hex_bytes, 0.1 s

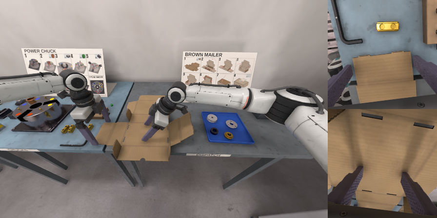R -86 436 313, -51 86 0, 0 0 -100, 80. L -300 435 315, 0 100 -5, 1 5 100, 128. Base. Head -5 43. Camera 455, 0 68 73, 100 0 0

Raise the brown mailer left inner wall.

80080080080080080060E8047E480D800800800000800800800800800
